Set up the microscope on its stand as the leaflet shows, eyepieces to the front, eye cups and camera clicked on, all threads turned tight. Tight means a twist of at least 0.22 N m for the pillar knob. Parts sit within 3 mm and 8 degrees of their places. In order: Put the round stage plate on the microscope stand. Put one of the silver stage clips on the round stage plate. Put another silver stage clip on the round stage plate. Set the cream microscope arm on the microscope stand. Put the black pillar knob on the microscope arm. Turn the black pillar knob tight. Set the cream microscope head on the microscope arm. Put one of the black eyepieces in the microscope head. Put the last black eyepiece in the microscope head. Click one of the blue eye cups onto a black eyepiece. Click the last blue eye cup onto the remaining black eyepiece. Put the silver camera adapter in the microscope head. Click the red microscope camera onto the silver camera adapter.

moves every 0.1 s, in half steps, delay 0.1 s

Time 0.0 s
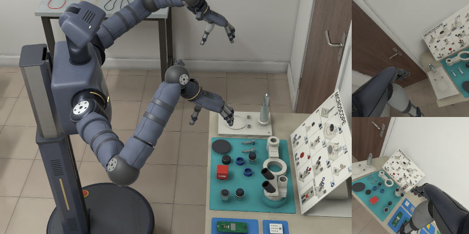C542 R519768545500600500599500513096t515488623i521606624m504606625r487607622l472604602e454768493 L533773667500600500401500487096t515512623i521394624m504394625r487393622l472396602e467758724

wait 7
R500496500 L500496500
R500486500e500486500 L500486500e500486500
R500472500e500472500 L500472500e500472500
R499460502e500460500 L497460500e500460500
R497452500e502456501 L497452500e501456498
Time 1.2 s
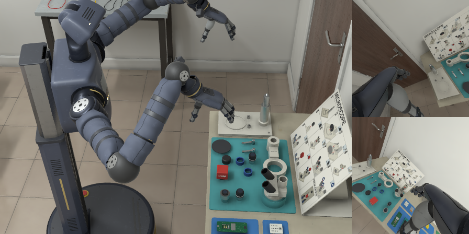C542 R520763545500600500599500513096t515488623i521606624m504606625r487607622l472604602e454763493 L533767667500600500401500487096t515512623i521394624m504394625r487393622l472396602e467753724

R500446500e503452502 L500444500e500450497
R500450500e503454502 L500450500e500454497
R500460500e500460500 L500460500e500460500
R500462500e500462500 L500464500e500462500
R500462500e500462500 L500464500e500462500
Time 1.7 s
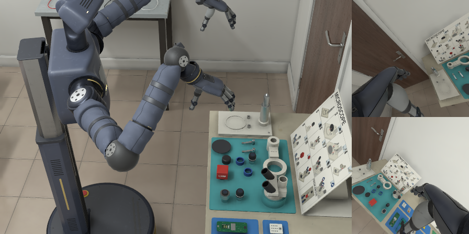C542 R519752545500600500599500513096t515488623i521606624m504606625r487607622l472604602e454753493 L533756667500600500401500487096t515512623i521394624m504394625r487393622l472396602e467743724

R500464500e500462500 L500464500e500464500
R500462500e500462500 L500462500e500464500
R500462500e500464500 L500464500e500464500
R499462502e500464500 L498464499e500464500
R499464502e500464500 L500464500e500464500
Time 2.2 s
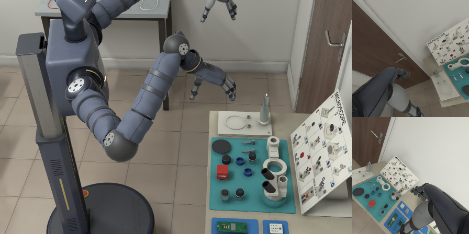C542 R520741545500600500599500513096t515488623i521606624m504606625r487607622l472604602e454743493 L533746667500600500401500487096t515512623i521394624m504394625r487393622l472396602e467733724

R500464500e500464500 L499462502e500464500
R500466500e498466499 L499466502e499464502
R500466500e498466499 L500466500e502466501
R498470499e495466496 L500470500e500466503
R500482500e494474495 L500482500e499474504
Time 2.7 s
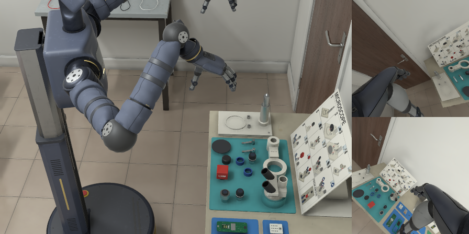C542 R520732545500600500599500513096t515488623i521606624m504606625r487607622l472604602e454734493 L533736667500600500401500487096t515512623i521394624m504394625r487393622l472396602e467724724

hold
hold
hold
hold
hold
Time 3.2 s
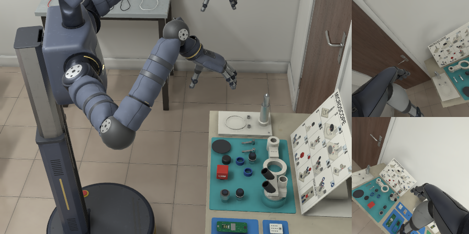C542 R520731545500600500599500513096t515488623i521606624m504606625r487607622l472604602e454730493 L533735667500600500401500487096t515512623i521394624m504394625r487393622l472396602e467720725

R497498500 B500500498
B500500491
B500500481
R500500497 L500498497 B500500469
R499500494 L499498494 B500500459
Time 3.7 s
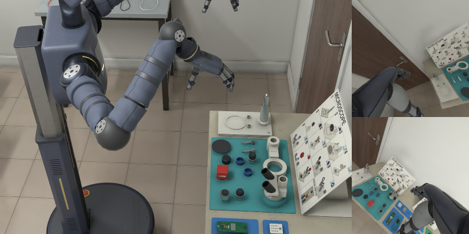C542 R516731539500600500600500508096t515488623i521606624m504606625r487607622l472604602e447730490 L535735660500600500400500492096t515512623i521394624m504394625r487393622l472396602e472720721

B500500450
B500500442
R497500498 L500500497 B500500434
B500500428
B500500424
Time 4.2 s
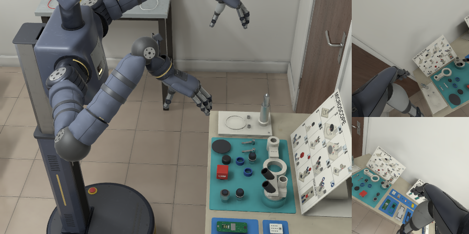C542 R498731516500600500599500488096t515488623i521606624m504606625r487607622l472604602e425731482 L540735631500600500401500512096t515512623i521394624m504394625r487393622l472396602e488720706

B500500421
L498498499 B500500419
B500500418
B500500420
R499498502 B500500423
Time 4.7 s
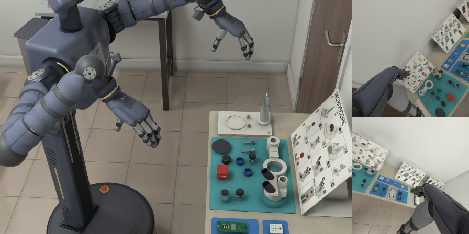C542 R459731488500600500590500457096t515488623i521606624m504606625r487607622l472604602e375731480 L536735583500600500410500543096t515512623i521394624m504394625r487393622l472396602e512720667

B500500427
B500500433
B500500440
L500500503 B500500448
L502500504 B500500457
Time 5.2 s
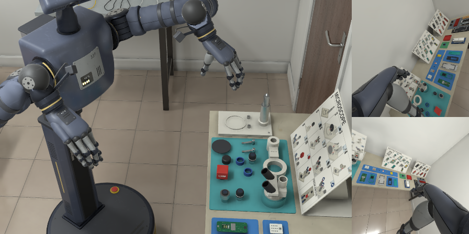C542 R426731476500600500578500437096t515488623i521606624m504606625r487607622l472604602e343731488 L523735550500600500422500563096t515512623i521394624m504394625r487393622l472396602e520720638

R503500502 B500500467
B500500478
L502500504 B500500488
R505498504 L503500505 B504500497
B515500500
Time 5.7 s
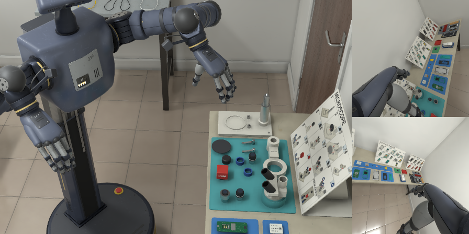C542 R415731474500600500573500432096t515488623i521606624m504606625r487607622l472604602e333731492 L518735541500600500427500568096t515512623i521394624m504394625r487393622l472396602e521720629

B529500501
R509504492 B542500501
B552500501
B558500500
B561500500
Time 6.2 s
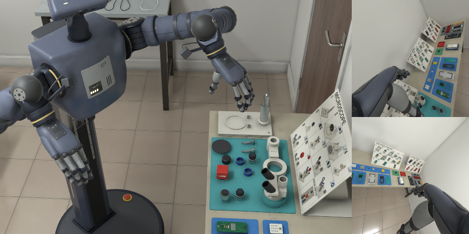C542 R431731461500600500573500432096t515488623i521606624m504606625r487607622l472604602e346730480 L533735528500600500427500568096t515512623i521394624m504394625r487393622l472396602e533720618

B559500500
B553500500
B544500500
B532500500
B518500500
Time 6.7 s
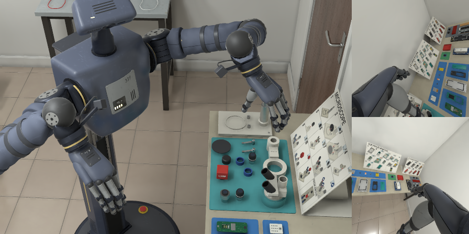C542 R453731440500600500573501432096t515488623i521606624m504606625r487607622l472604602e370730458 L555736507500600500427499568096t515512623i521394624m504394625r487393622l472396602e557720596

B506500502
B500500506
B499500514
B499500522
R508502496 B500500529
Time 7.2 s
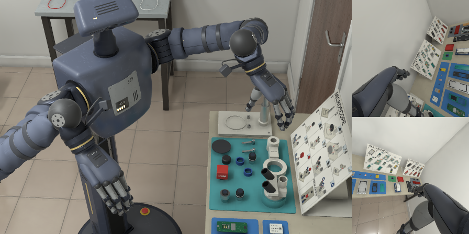C542 R457730441500600500575500434096t515488623i521606624m504606625r487607622l472604602e375730455 L557735512500600500425500566096t515512623i521394624m504394625r487393622l472396602e557720600

B500500536
R504500501 L503500502 B500500542
B500500549
B500500554
L500500503 B500500560
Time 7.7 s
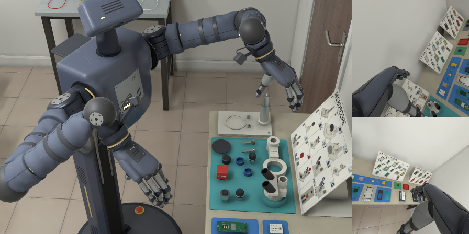C542 R481731448500600500585500447096t515488623i521606624m504606625r487607622l472604602e397730448 L568735534500600500415500553096t515512623i521394624m504394625r487393622l472396602e553720620

B500500565
B500500570
L500500503 B500500574
R499498504 B500500578
B500500581
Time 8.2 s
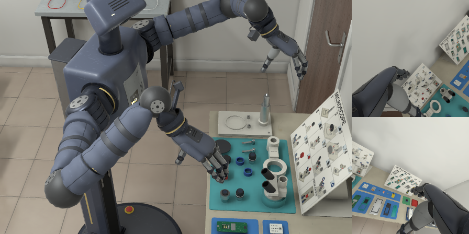C542 R512731463500600500595500469096t515488623i521606624m504606625r487607622l472604602e426730445 L577735567500600500405500531096t515512623i521394624m504394625r487393622l472396602e544720645

B500500583
B500500584
R500500500 B500500586
B500500587
B500500586
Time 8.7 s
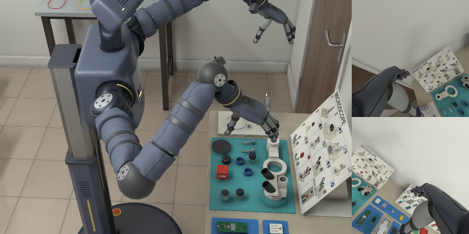C542 R548731498500600500600500502096t515488623i521606624m504606625r487607622l472604602e477730453 L574735618500600500400500498096t515512623i521394624m504394625r487393622l472396602e514721682

B500500585
B500500584
B500500582
B500500579
B500500575
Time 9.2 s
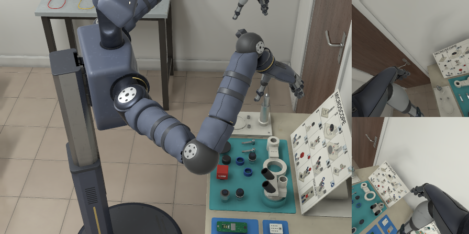C542 R569731538500600500595500532096t515488623i521606624m504606625r487607622l472604602e515730473 L557735660500600500405500468096t515512623i521394624m504394625r487393622l472396602e481721703

B500500571
B500500567
B500500562
B500500557
B500500551
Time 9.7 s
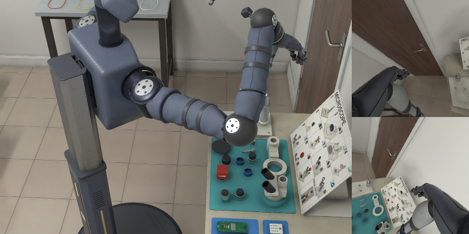C542 R576731570500600500585500553096t515488623i521606624m504606625r487607622l472604602e535730493 L537735686500600500415500448096t515512623i521394624m504394625r487393622l472396602e456721711

R500500497 B500500545
L501500498 B500500537
B500500531
R500500497 L502498497 B500500524
B500500517
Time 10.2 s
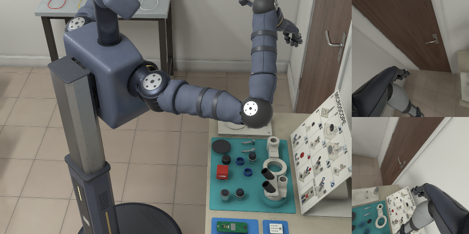C542 R576731592500600500576500565096t515488623i521606624m504606625r487607622l472604602e550730512 L521735702500600500424500435096t515512623i521394624m504394625r487393622l472396602e434720713

R501500496 L502500497 B500500509
hold
L500500497
hold
hold
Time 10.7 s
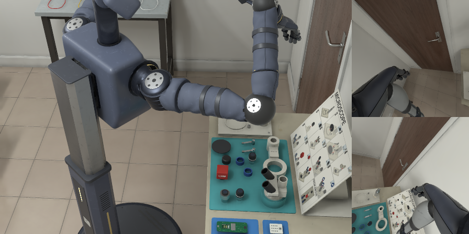C542 R576731594500600500575500566096t515488623i521606624m504606625r487607622l472604602e551731514 L519735702500600500425500434096t515512623i521394624m504394625r487393622l472396602e432720713

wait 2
Ri499500500m500495500r500499500
Ri497500500m500471496r500482501l500495503
Ri495500500m501447477r501452490l503467506
Rm502448460r502438461l507440489
Ri497500500m502470456r502458450l507444460
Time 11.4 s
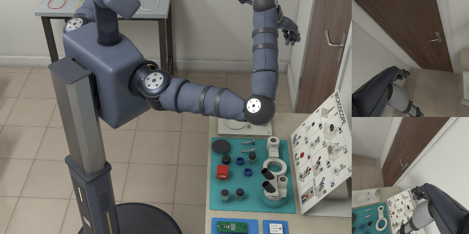C542 R576731594500600500575500566086t515488623i518605624m504574619r488583622l473593607e551731514 L519735702500600500425500434096t515512623i521394624m504394625r487393622l472396602e432720713

Rr501484463l502472455
Rm500499489r501498481
Rm500499497l501500492
R499502502t500503501i500493502r500500495l501500496 L500502500
R493518509t500511501i500485501 L506516505501506496500
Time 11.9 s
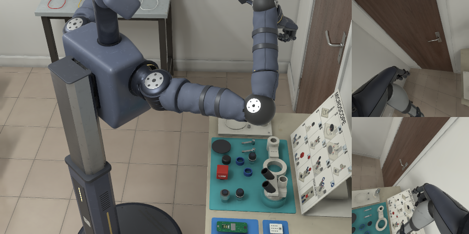C542 R576731594500600500575500566072t515488623i515605624m506544575r490540568l478539563e551731514 L519735703500600500425500434096t515512623i521394624m504394625r487393622l472396602e432720713

R484540520500498500500t500511501i500485498 L515532510502514491500
R482568526t500511500i500489494 L519552515503522487500
R485590529499496502500t500509496i501488483 L517564514502528484500
R486600527499496502500t500511489 L511568512502530481500
R483602525499496502500t501512483i500497492 L509566507502532481500
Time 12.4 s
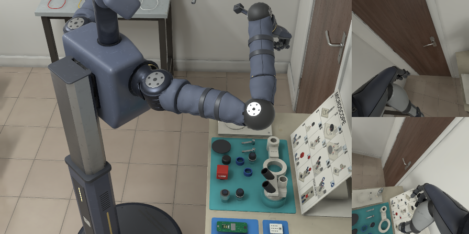C542 R573747600499600499573501568041t515505622i516580613m506543575r490540566l479539560e550736512 L523747705510599501415509448096t515512623i521394624m504394625r487393622l472396602e425733718

R480602522497496500500t501510491i500499499 L505564507502532481500
R480602522497494500500t499510500i501490496m500500498r500500498l500500498 L505562507503532480500e450552511
R477602523499494502500t499501497i500499498m500501500r501500500l500500499 L505560507502530478500
R474602520499494502500t500504495i501496498m500500499r500500499 L503560505501530480500
R471602520t500497495i499505501m500500501r500500501e502516504 L502560504502532481500
